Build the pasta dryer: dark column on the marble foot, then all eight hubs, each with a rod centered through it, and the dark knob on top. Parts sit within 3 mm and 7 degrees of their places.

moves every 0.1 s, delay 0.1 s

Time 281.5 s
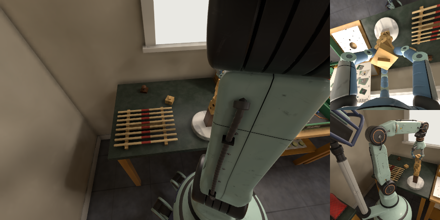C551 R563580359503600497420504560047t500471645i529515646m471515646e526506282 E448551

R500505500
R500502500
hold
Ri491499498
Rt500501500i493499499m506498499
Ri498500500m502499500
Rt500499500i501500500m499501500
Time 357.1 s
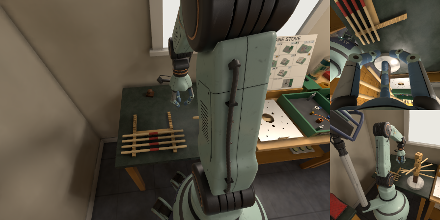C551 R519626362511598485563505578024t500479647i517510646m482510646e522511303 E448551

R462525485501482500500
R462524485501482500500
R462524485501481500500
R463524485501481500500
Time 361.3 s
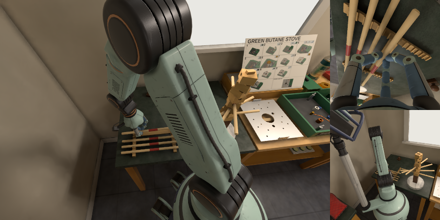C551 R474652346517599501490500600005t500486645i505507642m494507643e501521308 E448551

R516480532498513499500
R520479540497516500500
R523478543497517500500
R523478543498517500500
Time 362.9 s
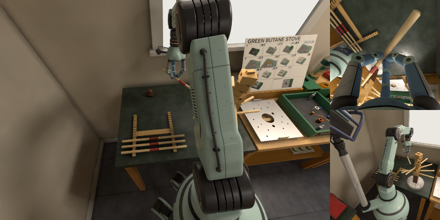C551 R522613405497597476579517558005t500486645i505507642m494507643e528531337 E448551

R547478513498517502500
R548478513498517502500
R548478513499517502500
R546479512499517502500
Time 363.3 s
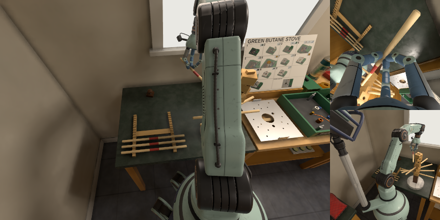C551 R540604410489596475590520539005t500486645i505507642m494507643e537533340 E448551

R542481510499516502500
R536484509500514501500
R525489506500509501500
R516493504499506501500
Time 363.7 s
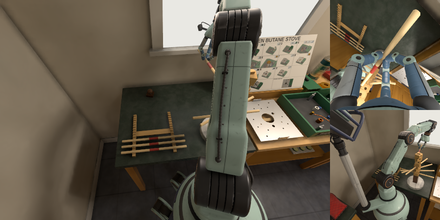C551 R557596415480596479596523516005t500486645i505507642m494507643e548539345 E448551

R507497502
hold
hold
hold
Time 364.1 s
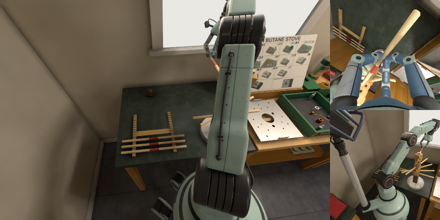C551 R562594416478595479596524511005t500486645i505507642m494507643e552542346 E448551

hold
hold
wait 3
R505501499501500500500
R511503497502500500500
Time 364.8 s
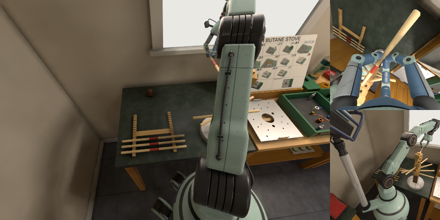C551 R562594416478595479596524511005t500486645i505507642m494507643e552542346 E448551

R513504494
R512504492501500500500
R507502491501500500500
R503500490
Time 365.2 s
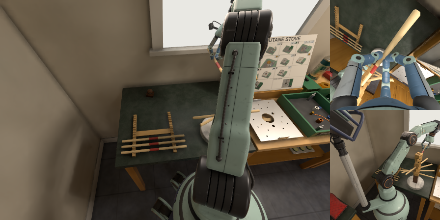C551 R567596413478596481596524511005t500486645i505507642m494507643e553537343 E448551

R501499493
R501500496
R501500498
R500499497
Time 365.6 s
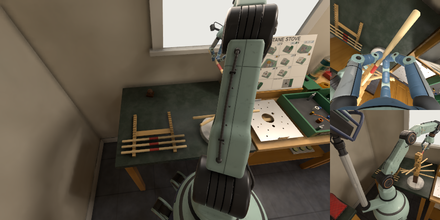C551 R567596411478596481596524511005t500486645i505507642m494507643e552535341 E448551

R500500494
R501500491
R501500491
R501500492
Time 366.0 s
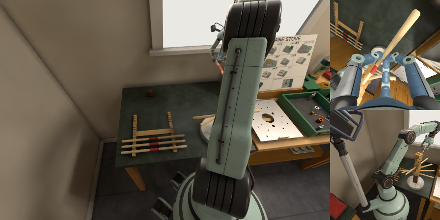C551 R568596408478596481596524511005t500486645i505507642m494507643e551532338 E448551

R501500495
hold
hold
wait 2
R501500494
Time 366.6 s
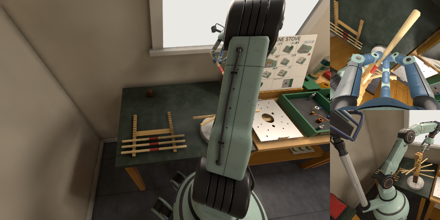C551 R568596406478596481596524511005t500486645i505507642m494507643e551531337 E448551

R502500487
R502499481
R503500478
R503500476
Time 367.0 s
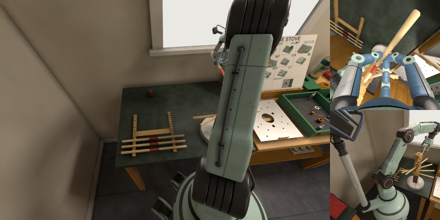C551 R569596401478596481596524511005t500486645i505507642m494507643e550527333 E448551

R503500476
R503499476
R503499476
R503500477
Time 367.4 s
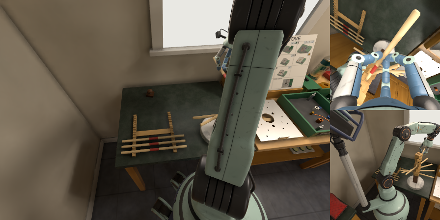C551 R570596391478596482596524511005t500486645i505507642m494507643e548521325 E448551

R503500477
R503500477
R503500477
R503500481
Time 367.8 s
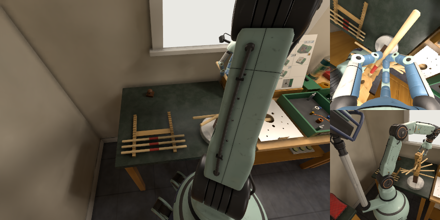C551 R571596381478596482596524512005t500486645i505507642m494507643e545516317 E448551

R502500487
R501500494
R500500498
hold
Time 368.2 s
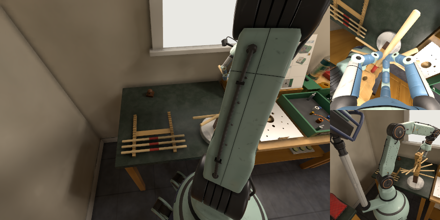C551 R572596374478596482596524511005t500486645i505507642m494507643e544514313 E448551

hold
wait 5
R500500496
R501500491
R501499488
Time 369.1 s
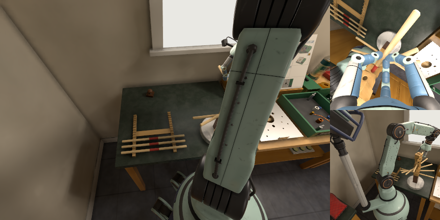C551 R572596374478596481596524511005t500486645i505507642m494507643e544514313 E448551

R501500488
R501500489
R502500490
R502500491
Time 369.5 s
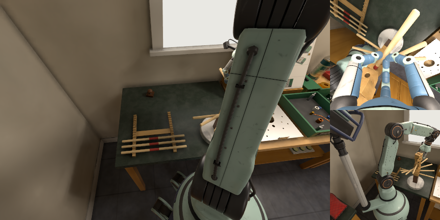C551 R573596369478596482596524511005t500486645i505507642m494507643e543512309 E448551

R501500492
hold
hold
R500500500
